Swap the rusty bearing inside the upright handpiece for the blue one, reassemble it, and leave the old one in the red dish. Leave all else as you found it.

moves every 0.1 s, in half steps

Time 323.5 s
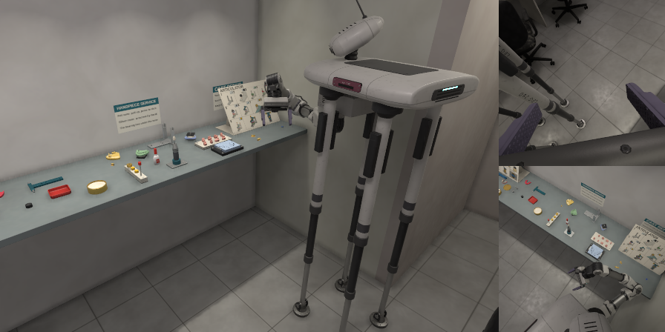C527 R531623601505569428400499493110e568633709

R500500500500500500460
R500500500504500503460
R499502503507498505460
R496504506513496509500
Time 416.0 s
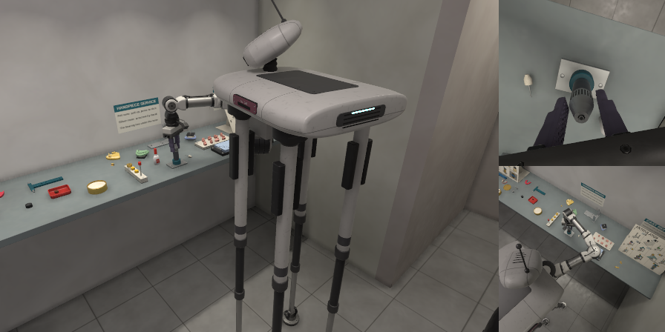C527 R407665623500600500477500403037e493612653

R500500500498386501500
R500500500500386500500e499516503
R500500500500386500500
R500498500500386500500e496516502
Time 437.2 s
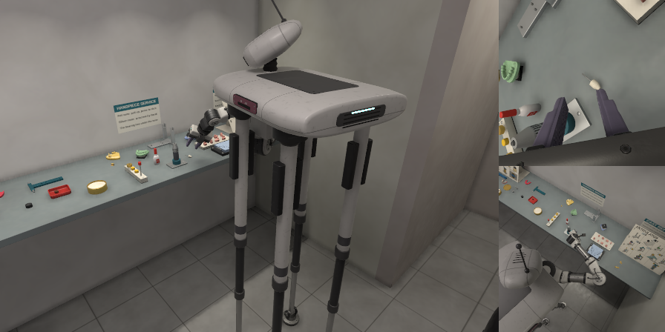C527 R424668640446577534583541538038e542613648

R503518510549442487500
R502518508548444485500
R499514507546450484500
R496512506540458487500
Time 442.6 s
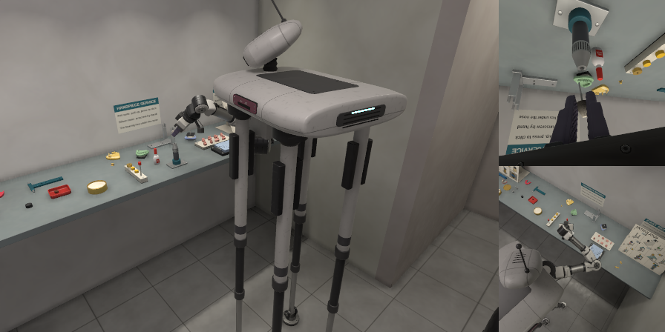C527 R407645623438573529467509406013e506648654

R499516498478524509500
R499518498489512505500
R500512500
hold
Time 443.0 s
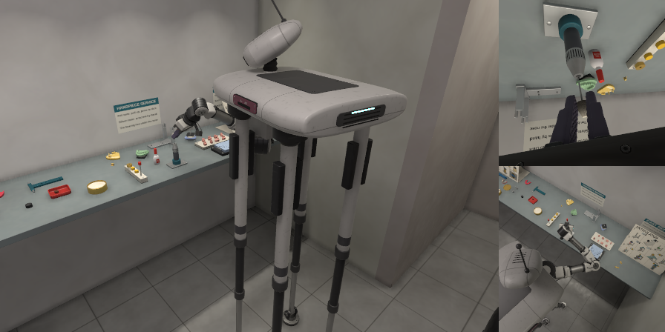C527 R407648623438573528459500409013e506653653

R500500500500500500500
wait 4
R500502500
R502504499499500503500
R501508497
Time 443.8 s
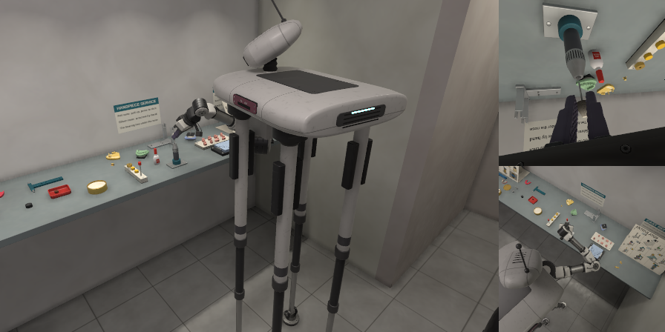C527 R407648623437573528459499409013e506654652

R501510497
R502510499
R501510502
R500510500
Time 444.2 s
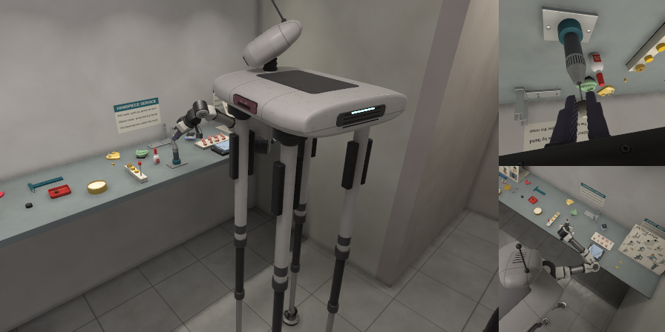C527 R408650623437573528459499409013e507655652

R500510500
R500508500
hold
hold
R500506500
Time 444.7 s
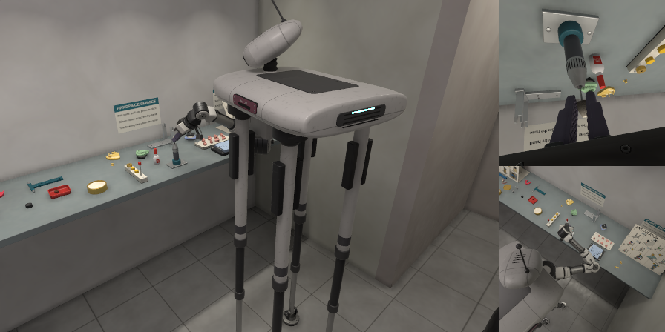C527 R408652623437573528459499409013e508657651

R500512500
R500518500
R499522498
R499522498
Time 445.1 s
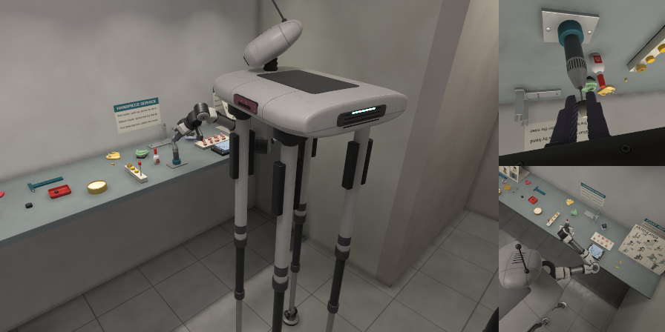C527 R408652623436571529458499409013e509658651

hold
hold
hold
R497510499497500495540
R499504498497500495540
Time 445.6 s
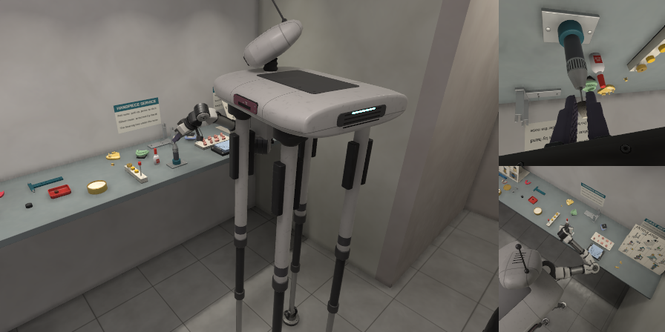C527 R408652623436571529458500409012e509658651

R499502498497498495540
R500502500498498496540
R500498500499500498540
R500496500499500498540e502490504
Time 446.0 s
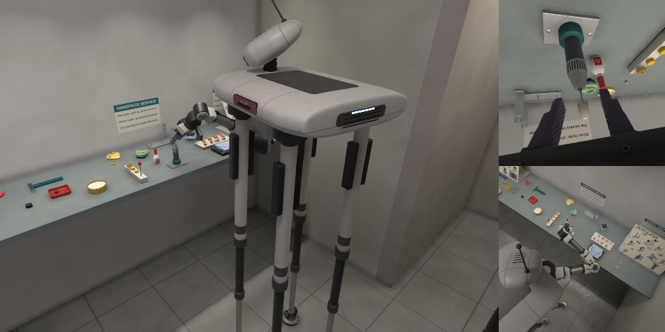C527 R408652623437572528459500409052e508657651

R504484498499500498540e499482507
R512468496500500500540e500470509
R521446492500500500529e508438516
R528430489e513416518
